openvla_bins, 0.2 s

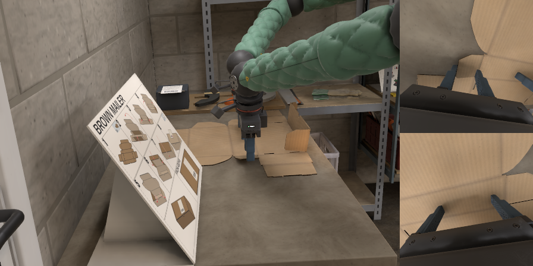R 137 -12 1400, 6 94 32, 0 -32 95, 109. L 133 49 1173, 7 87 49, -1 -49 87, 42. Base. Camera 463, -6 -94 -32

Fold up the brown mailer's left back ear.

128 128 128 128 128 128 255 127 115 127 158 126 127 93 128 128 128
